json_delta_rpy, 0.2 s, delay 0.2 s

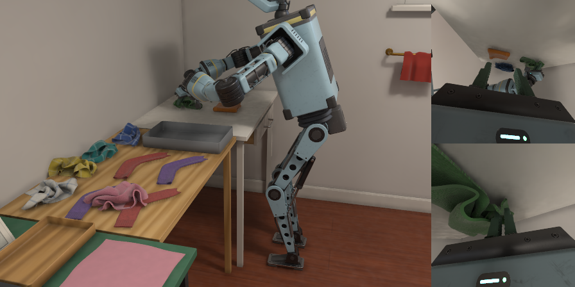R 698 -173 810, 50 -29 -81, 46 89 -4, 8. L 426 150 933, -2 -81 -58, 100 -2 -1, 49. Base. Camera -235 2115 1489, 28 -89 -36, -96 -29 -2

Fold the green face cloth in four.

{"right": {"position": {"x": -4.5, "y": -4.0, "z": 23.5}, "rotation": {"roll": 1.3, "pitch": 0.2, "yaw": 1.4}}, "left": {"position": {"x": -0.2, "y": -0.1, "z": 1.4}, "rotation": {"roll": -0.5, "pitch": -0.5, "yaw": 0.0}}}
